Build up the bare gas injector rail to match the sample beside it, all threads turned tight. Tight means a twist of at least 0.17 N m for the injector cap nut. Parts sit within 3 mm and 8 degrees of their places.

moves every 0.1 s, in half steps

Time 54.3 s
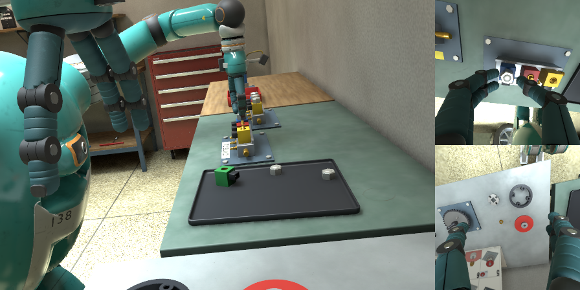C518 R472524330500600500518500598126t500425646i512574647m488574647e401476307 L508559498500600500516500401028t500523646i512479647m488478646e454505551

L502500500500382500500
L500500500500382500500e498492498
L500500500500380500500
L500498500500380498500
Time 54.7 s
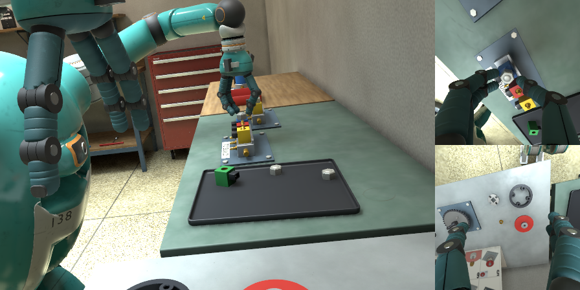C518 R472524330500600500518500598126t500425646i512574647m488574647e401476307 L508559498500600500586500449028t500523646i512479647m488478646e454504550

L500500502500382500500
L500500502500382500500
L500500500500380500500
L500500500500380500500
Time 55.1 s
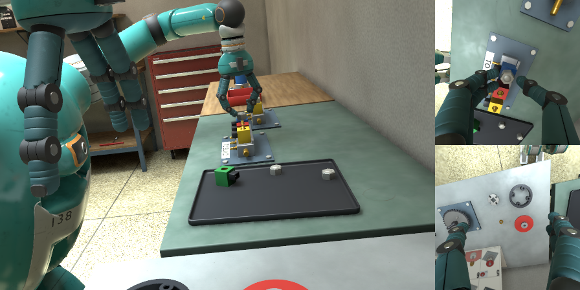C518 R472524330500600500518500598126t500425646i512574647m488574647e401476307 L508559499500600500594500534028t500523646i512479647m488478646e454504550

L500500500500380500500
L500500500500382500500
L500500500500382500500e498494500
L500502502500380500500
